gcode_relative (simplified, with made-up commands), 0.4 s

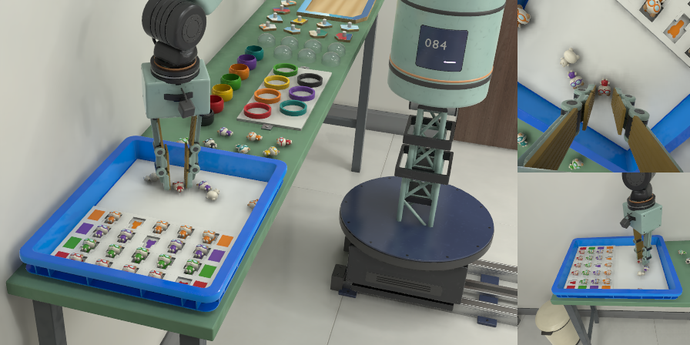R 914 -450 37, -9 -5 -99, 49 -87 0, 31. Camera 2162 66 847, -83 -23 -51, -28 96 3

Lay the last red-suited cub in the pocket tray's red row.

G91 G1 X5.4 Y3.8 Z22.7 A5.8 B-9.8 C2.8 S31.1
